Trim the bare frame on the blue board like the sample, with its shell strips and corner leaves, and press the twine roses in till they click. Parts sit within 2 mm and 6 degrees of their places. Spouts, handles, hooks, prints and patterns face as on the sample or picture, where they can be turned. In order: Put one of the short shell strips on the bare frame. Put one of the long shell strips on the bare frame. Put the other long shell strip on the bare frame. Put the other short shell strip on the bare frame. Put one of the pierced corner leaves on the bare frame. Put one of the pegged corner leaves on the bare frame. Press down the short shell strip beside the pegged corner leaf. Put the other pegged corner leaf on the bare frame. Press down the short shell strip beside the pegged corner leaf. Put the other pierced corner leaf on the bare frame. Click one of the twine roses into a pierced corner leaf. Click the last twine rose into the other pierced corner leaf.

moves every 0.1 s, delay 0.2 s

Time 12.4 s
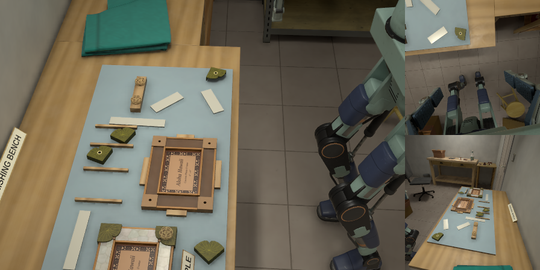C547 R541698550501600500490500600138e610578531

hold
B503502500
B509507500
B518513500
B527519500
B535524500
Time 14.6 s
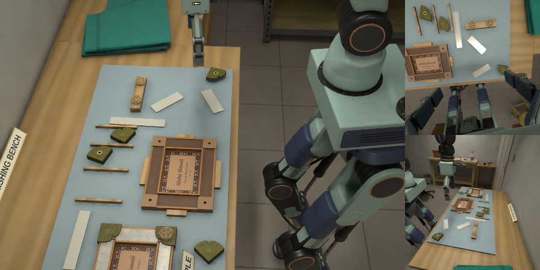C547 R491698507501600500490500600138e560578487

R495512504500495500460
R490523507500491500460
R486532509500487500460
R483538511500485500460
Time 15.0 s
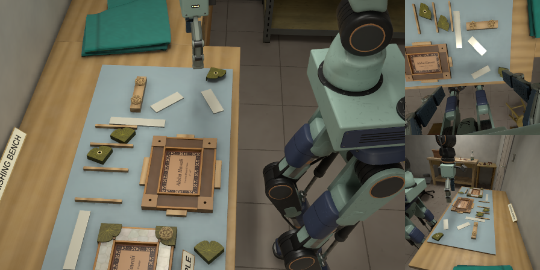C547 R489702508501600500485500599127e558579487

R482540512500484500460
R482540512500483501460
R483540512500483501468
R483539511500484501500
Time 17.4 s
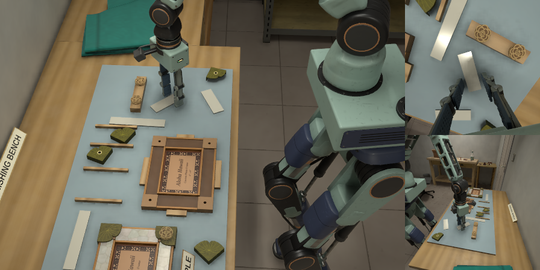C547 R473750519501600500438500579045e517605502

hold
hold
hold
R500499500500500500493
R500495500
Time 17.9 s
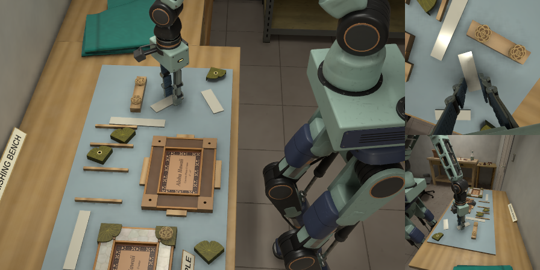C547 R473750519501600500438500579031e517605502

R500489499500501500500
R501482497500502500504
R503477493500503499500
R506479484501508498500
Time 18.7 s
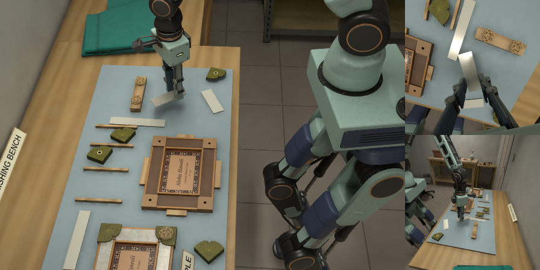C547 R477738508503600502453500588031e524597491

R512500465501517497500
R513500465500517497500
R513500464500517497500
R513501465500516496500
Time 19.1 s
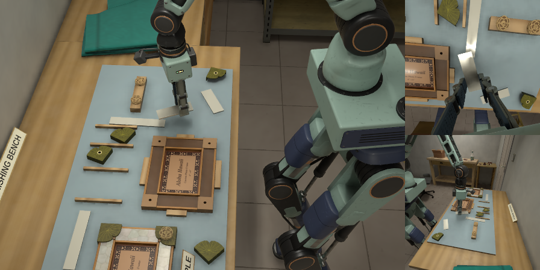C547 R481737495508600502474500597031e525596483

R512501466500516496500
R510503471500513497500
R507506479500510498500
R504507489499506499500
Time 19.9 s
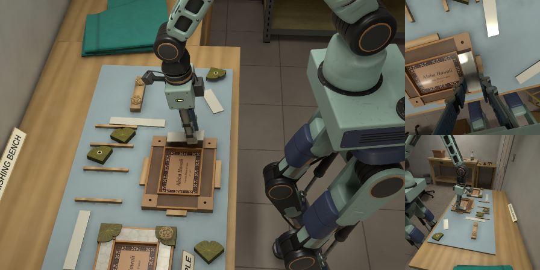C547 R488740475514599499506500600031e525597470

hold
R499503501
R499506501
R499507500
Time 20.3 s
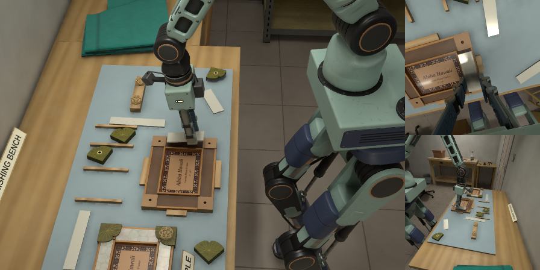C547 R488741475514599500506500600031e525597470

R499506499
R499504499500499500500
R499503498
R498503499
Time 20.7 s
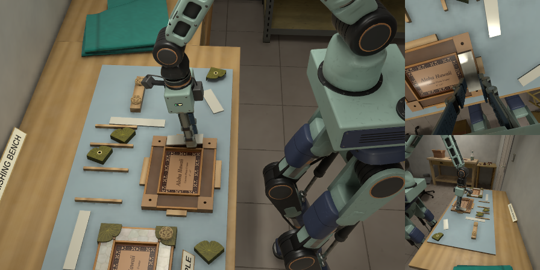C547 R487743475514599500506500600031e523599470

R498504500
hold
R499501500
R499500500
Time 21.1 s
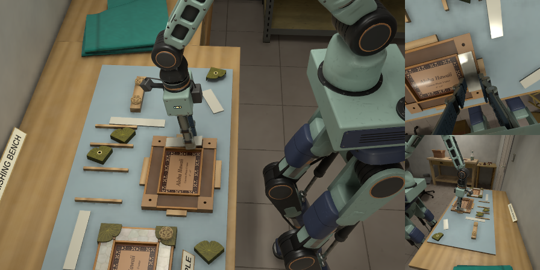C547 R487745474515599500506500600031e521600469

hold
R499500500500500500510
hold
hold
hold
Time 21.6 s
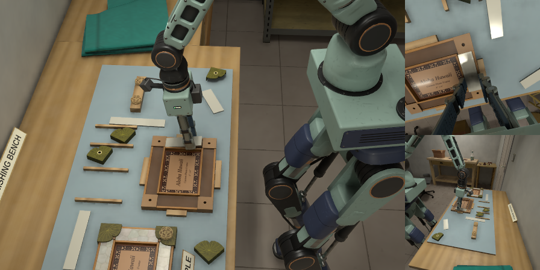C547 R486745474514599500506500600034e521600470

R501499500
R501495500
R499490501
R494486505500500501500
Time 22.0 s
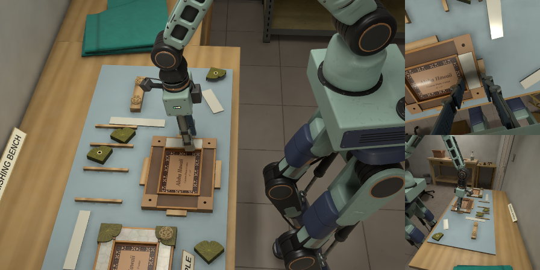C547 R487745474514599500506500600041e521600470

R488486510500500502500
R477491518500501504500
R468497526500501505500
R463501531500501505500e487509512
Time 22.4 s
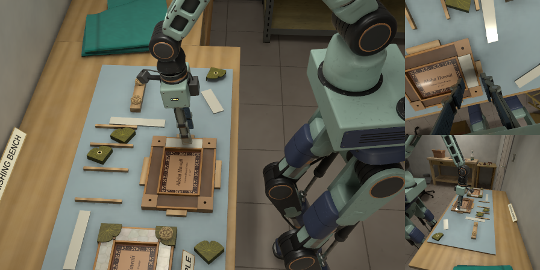C547 R483739478512599500506500600041e524597472

R463501532500501506500
R468503527500501506500
R475505520501501504500
R485507511501500503500
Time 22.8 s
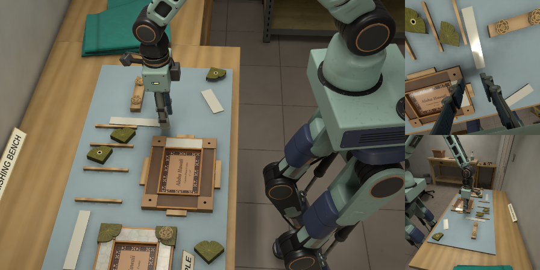C547 R469739490505600499507500600041e519601477

R494506505
hold
R499501500
hold
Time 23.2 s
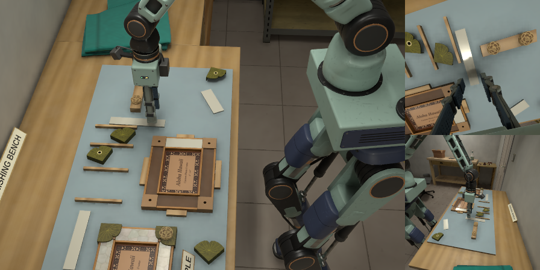C547 R462742496501600500508500600041e515604480

hold
R501506500500501500500
R501512499
R501515499
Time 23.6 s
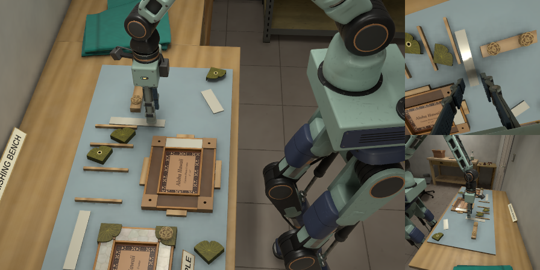C547 R462742496500600500508500600041e515604480

R501514500
R501511500
R500508500
hold
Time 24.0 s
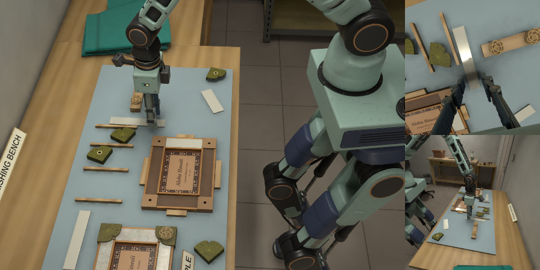C547 R462748496501600500509500600041e512608480

R500501500
R500500500500500500479
hold
hold
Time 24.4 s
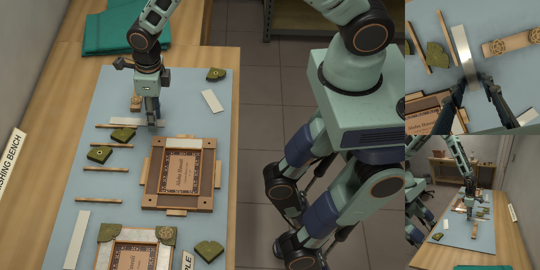C547 R462750496500600500509500600041e511609481

hold
hold
hold
R500499500500500500493
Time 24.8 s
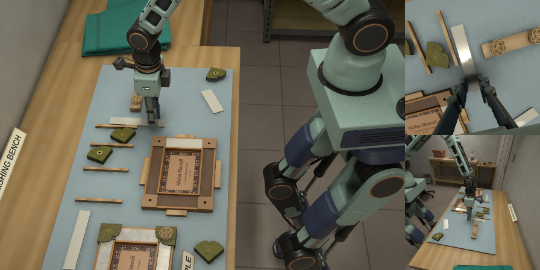C547 R462750496500600500509500600026e511609481

R500493500
R500487499500501500504
R500480497500503500500
R501476494500505499500
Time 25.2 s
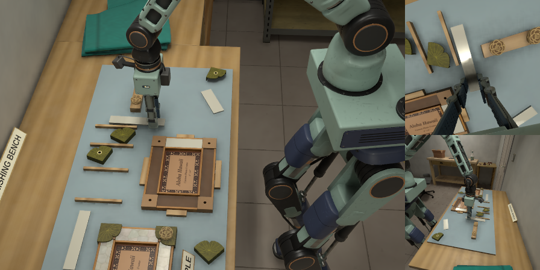C547 R462747495500600500509500600026e513607480

R501479488500509499500
R501485482500514499500
R501492479500517499500
R501498478500518499500
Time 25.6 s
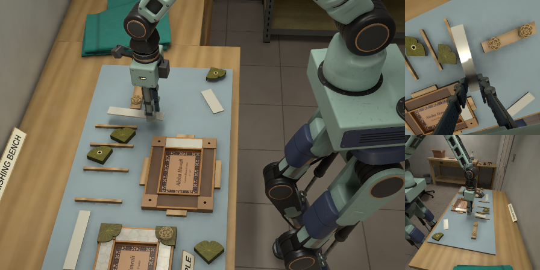C547 R462738490501600500523500597026e518602475

R501500477500519499500
R501500477499518500500
R501500477499518500500
R501501478499518499500
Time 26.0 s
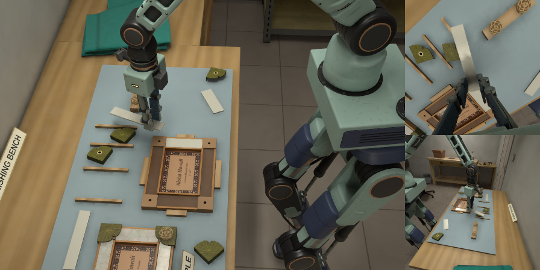C547 R462737482502600500546499589026e519602469

R501501477500518499500
R501500477500518500500
R501499477499518500500
R502500477499518500500
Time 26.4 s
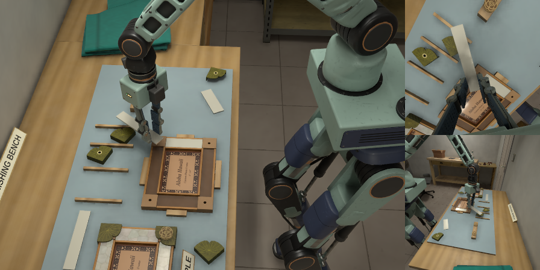C547 R463738471503600498569499572026e520603462

R501500478499518499500
R501500477499519499500
R501500477499519500500
R501500478500518500500
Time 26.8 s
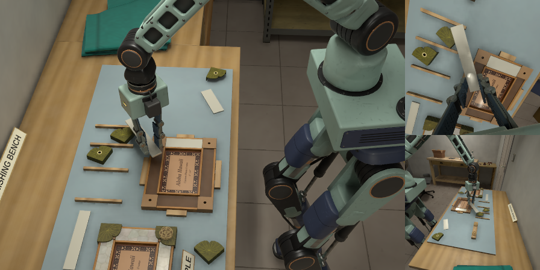C547 R463737460503600496588499547026e522605454

R501500478500518500500
R501500477499518500500
R501500477499518500500
R501501478499518500500e507505483
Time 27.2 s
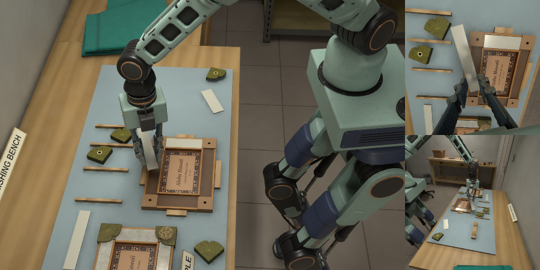C547 R463737451502600496597499523026e524606449

R501505481499515500500
R501509485499512500500
R500509492500507500500
R500508496500503500500
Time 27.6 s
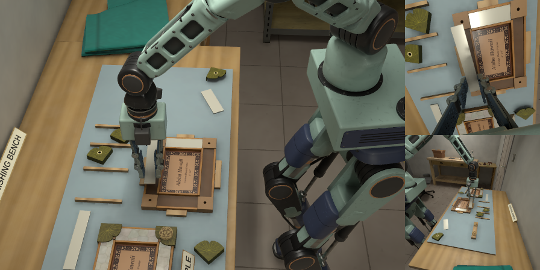C547 R464739442500600494600500497026e526609441

R500505499
hold
hold
hold
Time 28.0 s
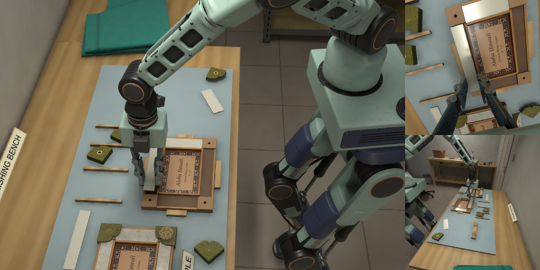C547 R463742441500600494600500494026e526610440

R501504500
R502508500
R502507501
R502503501
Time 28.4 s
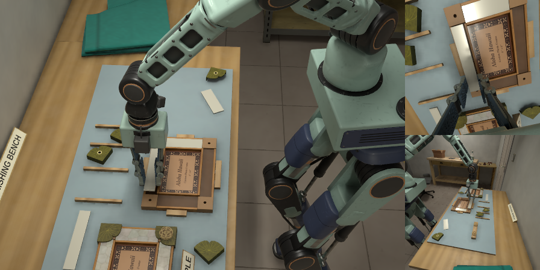C547 R464743441500600494600499494026e525610440

R502503502
R501504503
R500503502500501500500
hold
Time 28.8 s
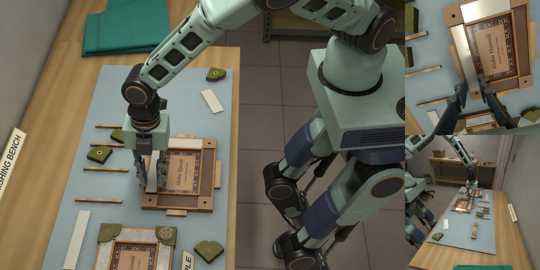C547 R464745441500600494600500494026e525611440

hold
R501500500500500500510
hold
hold
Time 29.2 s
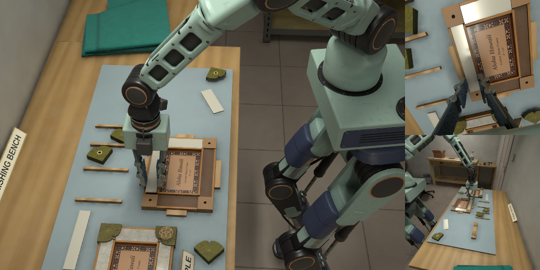C547 R464745442500600494600500494026e524611440

hold
R499499500
R499494500
R499489499
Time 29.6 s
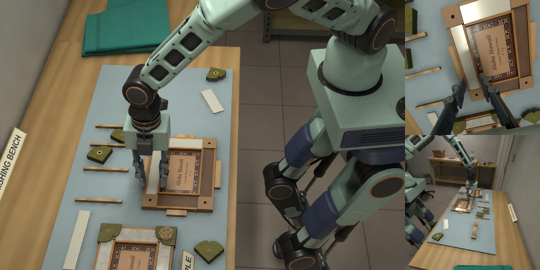C547 R465745442500600494600500493036e524611440

R493486494
R484486487501500500505
R473491478
R464498470502500500500
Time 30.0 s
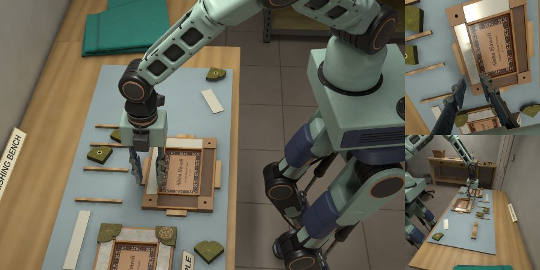C547 R462740440500600494600500493036e526610440

R459501467502500500500
R458501466502500500500
R456500466
R458501467501500501500
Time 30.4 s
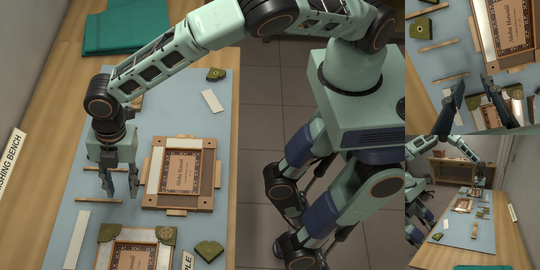C547 R446739427501600497600499493041e521620434

R463503471501500501500
R470505476
R482506485500500501500
R492506493
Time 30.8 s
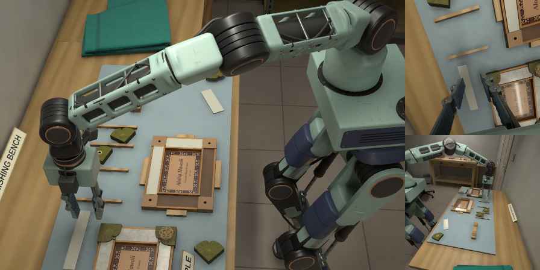C547 R429740414501600501600499494041e511641433

hold
hold
R499499499
hold
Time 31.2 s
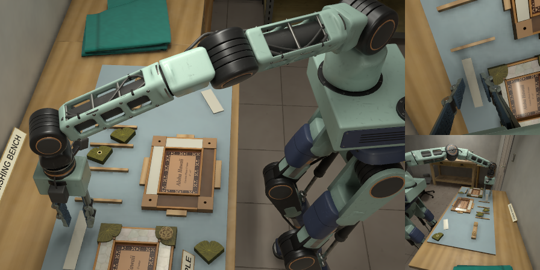C547 R425742412501600501600499493041e507650435

hold
R499505502
R498509504500501500500
R498512505
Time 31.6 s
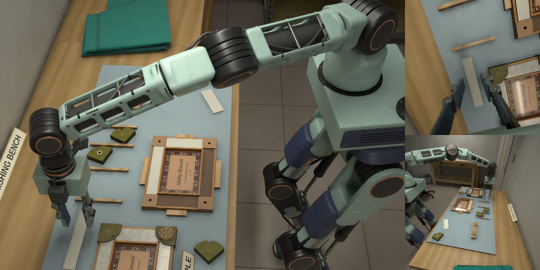C547 R425742411500600501600500494041e507650435

R498513504499501500500
R499512503
R500510501500501500500
R500506500
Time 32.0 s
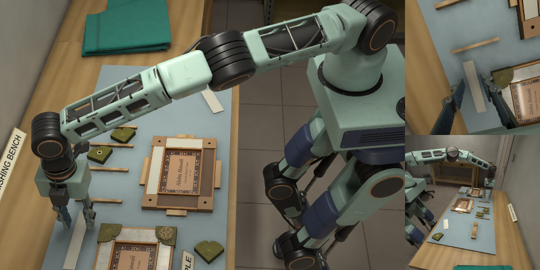C547 R425747413500600500600500492041e506652436

R500504500
R500502500
R500501500
R500500500500500500480
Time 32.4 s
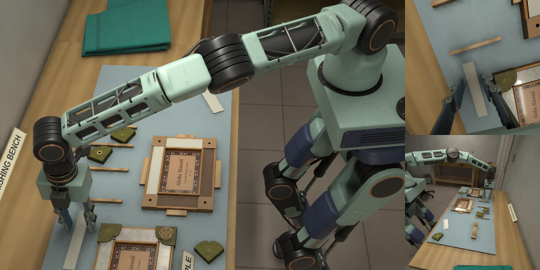C547 R425750413500600500600500491041e505654436

hold
hold
hold
hold
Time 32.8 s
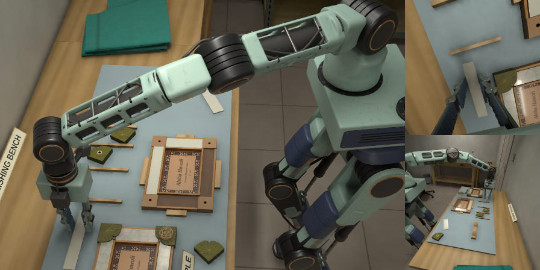C547 R424750413500600500600500491026e505654436

hold
R500499500500500500493
R500494500
R501488500
R504481503500500500504
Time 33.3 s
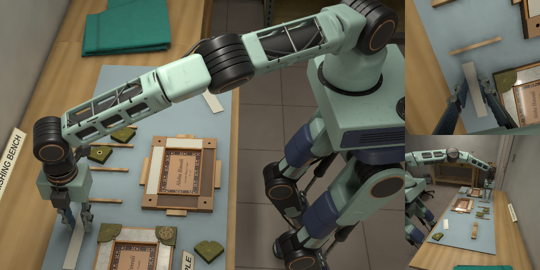C547 R425749413500600500600500491026e505654436

R510477507
R521478513501499500500
R531483520502499500500e527455487
R539490525502500499500
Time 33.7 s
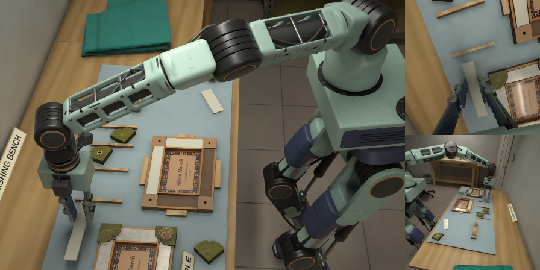C547 R429740417500600500600500492026e510640434

R542497527502500499500
R543500528502500499500
R543500528502500499500
R543500528502499498500
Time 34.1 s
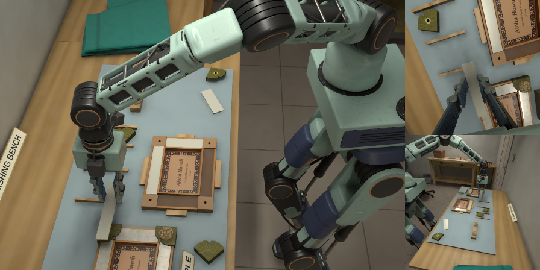C547 R445737426499600501600501492026e520626431

R543500528502499498500
R543501528502500499500
R543501529503500499500
R542500528
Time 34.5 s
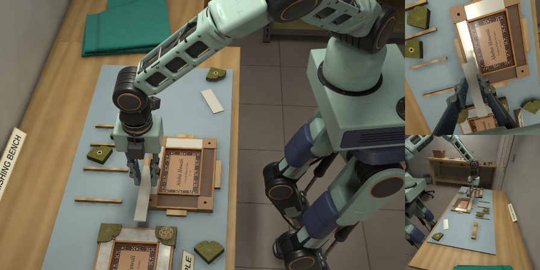C547 R467738440500600503600500493026e532609434

R542500528502500499500
R542500528
R540501527502499499500
R535505523
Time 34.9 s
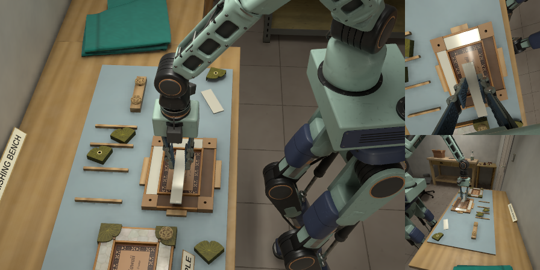C547 R483738450500600506600500493026e538601438

R527509517
R515509510
R506508504501500500500
hold
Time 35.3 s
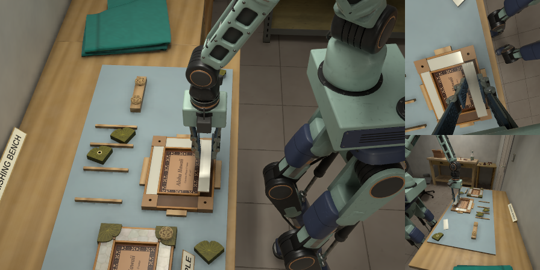C547 R497740459501600507600499494026e542596443

R500501500
hold
R500500500
R500501500
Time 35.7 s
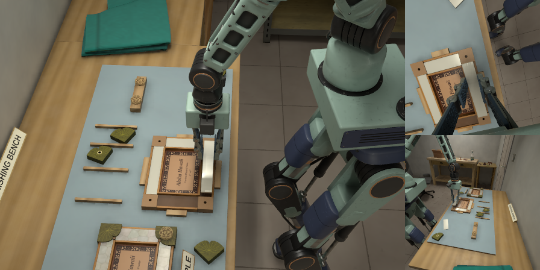C547 R498742459501600508600500494026e541596443

R500504500
R500508499500501500500
R499507499
R498503499
R498502498
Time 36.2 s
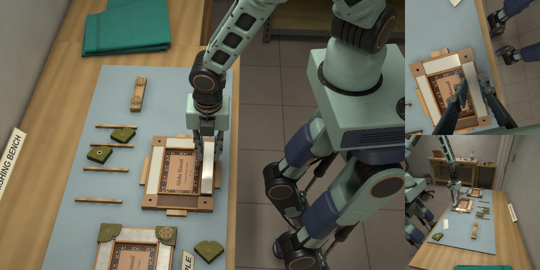C547 R498744459501600508600499493026e540597442

R499504497
hold
R500501499
hold
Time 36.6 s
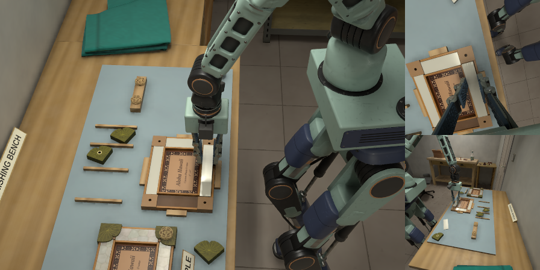C547 R498745458501600508600499493026e538599442

hold
R500500499500500500510
hold
R500500500
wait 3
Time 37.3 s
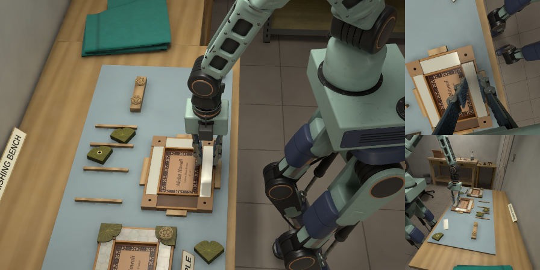C547 R498745458501600508600500493026e538599441

hold
hold
R500497500
R500492500
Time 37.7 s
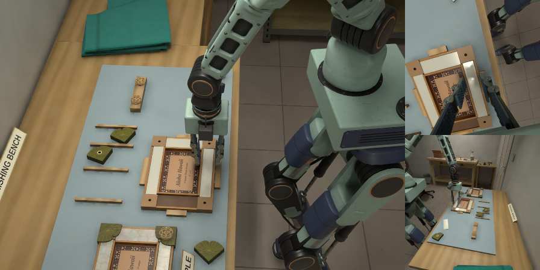C547 R498745458501600508600500493036e538599441

R501488504
R501486511499498500500
R501488522499494500510
R502493535499491500500
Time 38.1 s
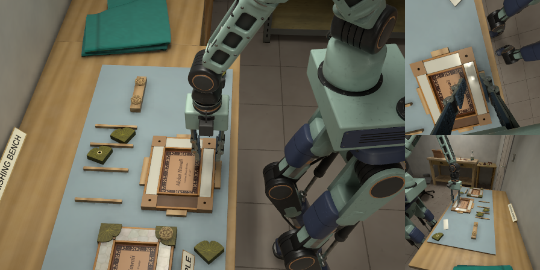C547 R498742459501600508600500494036e540597442

R504498544498490500500e488492532
R504500548498489500500e486493537
R504500550498488499500e486494540
R504500550498487499500
